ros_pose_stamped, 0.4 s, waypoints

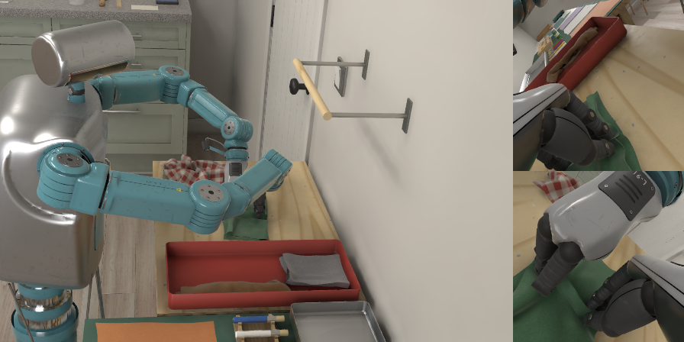R 571 80 20, 0 0 -100, 5 100 0, 0, tips 14 37 125, 20 52 125, 4 50 125. L 493 85 21, 0 0 -100, 6 100 0, 0, tips 15 -35 125, 24 -47 125, 5 -51 126. Base. Camera 238 -1571 1019, 17 87 -46, 99 -15 8
right_pose: {position: {x: 0.5709, y: 0.0802, z: 0.0196}, orientation: {x: -0.027, y: -1.000, z: -0.001, w: 0.001}}
right_gripper: {position: 0.0000}
right_thumb: {thumb_x: 0.0142, thumb_y: 0.0367, thumb_z: 0.1246}
right_index: {index_x: 0.0198, index_y: 0.0521, index_z: 0.1254}
right_middle: {middle_x: 0.0040, middle_y: 0.0505, middle_z: 0.1255}
left_pose: {position: {x: 0.4929, y: 0.0850, z: 0.0206}, orientation: {x: 0.029, y: 1.000, z: 0.000, w: 0.002}}
left_gripper: {position: 0.0000}
left_thumb: {thumb_x: 0.0148, thumb_y: -0.0355, thumb_z: 0.1250}
left_index: {index_x: 0.0242, index_y: -0.0473, index_z: 0.1247}
left_middle: {middle_x: 0.0045, middle_y: -0.0510, middle_z: 0.1256}
base: {forward: 0.0000, left: 0.0000, turn_left: 0.000}

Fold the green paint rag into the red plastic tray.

right_pose: {position: {x: 0.5709, y: 0.0798, z: 0.0457}, orientation: {x: -0.027, y: -1.000, z: -0.001, w: 0.001}}
right_thumb: {thumb_x: 0.0177, thumb_y: 0.0584, thumb_z: 0.1157}
right_index: {index_x: 0.0196, index_y: 0.0386, index_z: 0.1194}
right_middle: {middle_x: 0.0046, middle_y: 0.0435, middle_z: 0.1217}
left_pose: {position: {x: 0.4919, y: 0.0854, z: 0.0468}, orientation: {x: 0.029, y: 1.000, z: 0.000, w: 0.002}}
left_thumb: {thumb_x: 0.0175, thumb_y: -0.0597, thumb_z: 0.1161}
left_index: {index_x: 0.0191, index_y: -0.0355, index_z: 0.1193}
left_middle: {middle_x: 0.0049, middle_y: -0.0431, middle_z: 0.1212}
